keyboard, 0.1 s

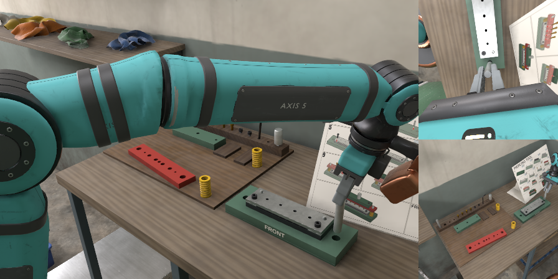R 226 441 609, -21 96 16, 60 0 80, 15. Base. Camera 572, -3 45 89, 100 6 0

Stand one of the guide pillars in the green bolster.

> x15
